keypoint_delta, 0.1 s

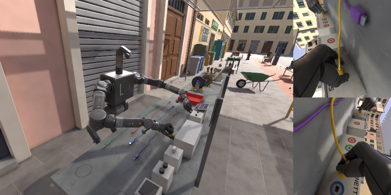R 218 610 792, 73 52 -45, 53 0 85, 0, tips 17 42 125, 17 52 126, 7 45 62, -10 43 56, -22 42 50. L 468 611 1199, 70 56 -45, 54 0 84, 14, tips 15 -27 124, 15 -68 126, 7 -43 74, -10 -40 66, -21 -39 59. Base. Camera 653, 2 38 93, 100 -5 0

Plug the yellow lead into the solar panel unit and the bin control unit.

R501502504490500488493500487t498510496i501490496m500500502r500500501l500500502 L500500500498500496502500504t500500500i500500500m500500500r500500500l500500500
